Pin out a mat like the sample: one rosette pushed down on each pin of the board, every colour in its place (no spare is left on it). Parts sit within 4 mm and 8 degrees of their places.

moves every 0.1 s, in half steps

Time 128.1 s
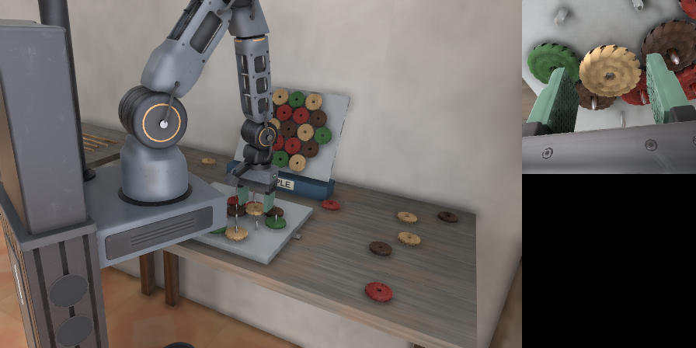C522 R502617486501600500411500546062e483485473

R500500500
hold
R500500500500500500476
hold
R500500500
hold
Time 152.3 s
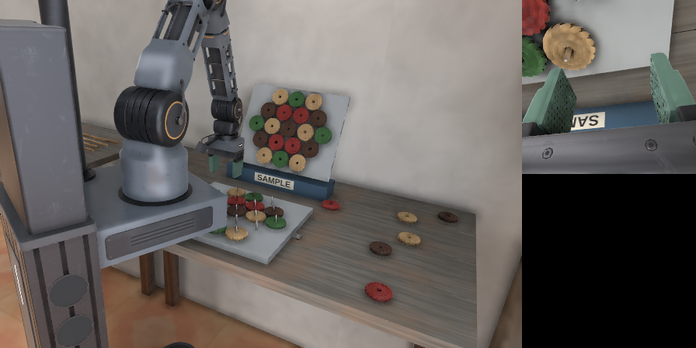C522 R476612531501600500411500546068e464488493

R410500556
R411500555
R412502556
R411502558
R410500556
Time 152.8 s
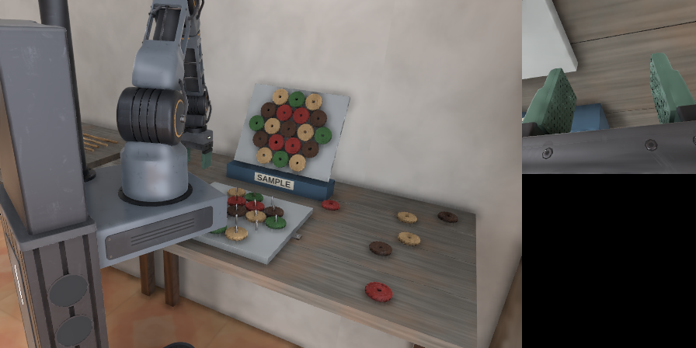C522 R451613546501600500411501546068e451491500

R411500555
R412500556
R411500558
R411500558
R412502556
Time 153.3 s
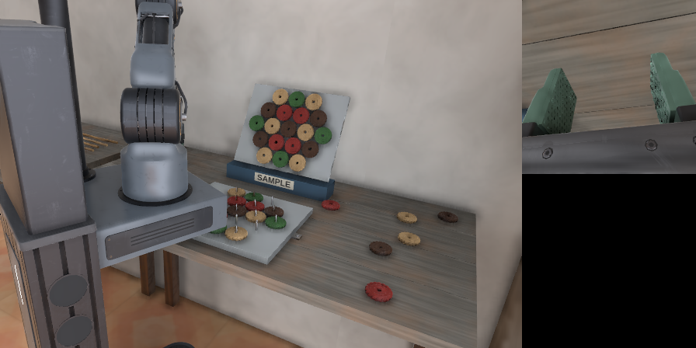C522 R426612561501600500411501546068e438498507

R412502556
R411500555
R411502555
R413508554
R419524553
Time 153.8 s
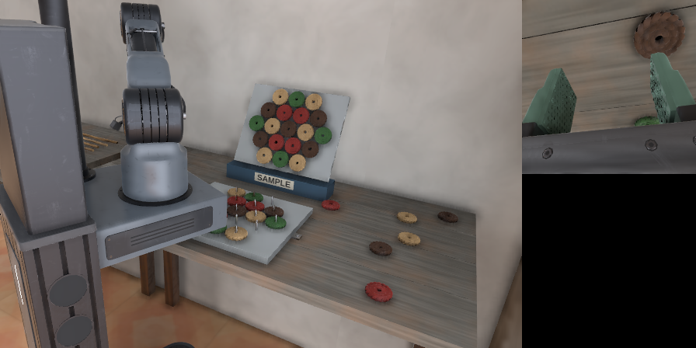C522 R401614576501600500411501545068e425510513

R426540546
R448550532
R473548518
R493530507
hold
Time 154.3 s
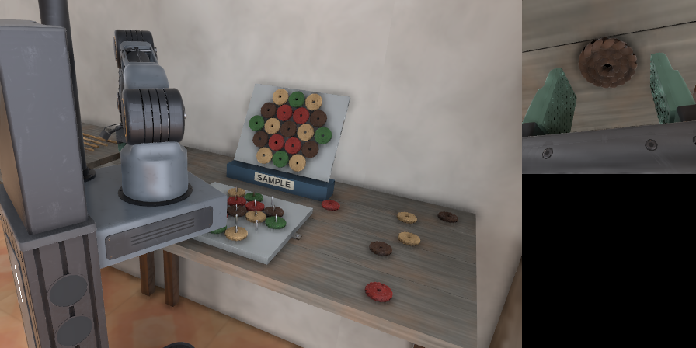C522 R391624582500600500411500545068e419526519

hold
hold
R500500500
hold
R501508498
R501524498
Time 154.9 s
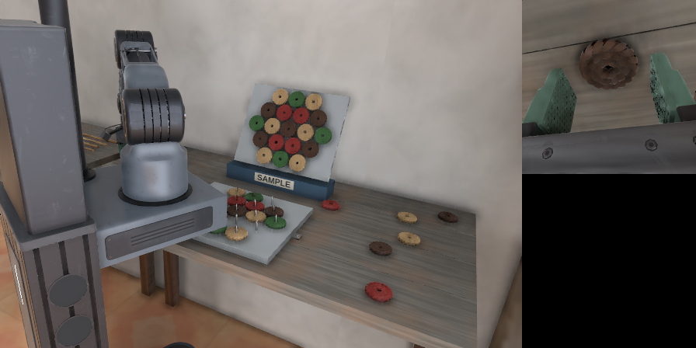C522 R392626582500600500411500545068e419526519

R501530498
R500524500
R500514500
R500506500
hold
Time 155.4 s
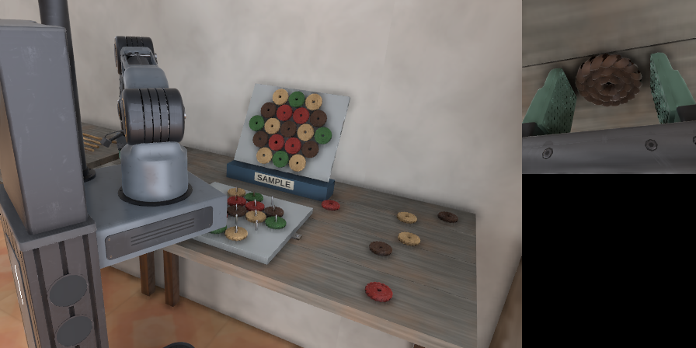C522 R392630582500600500411500545068e418530520

hold
R500500500500500500460
R500500500500500500460
R501500498500500500460
hold
R500498500500500500460
R500498500500500500460
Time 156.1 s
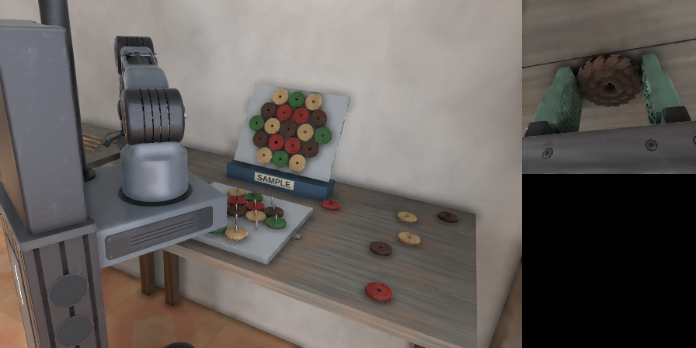C522 R392630582500600500411500545054e418530520

R500496500500500500490
R500480500500500500490
R502456497500500500490
R516434480
R534426458
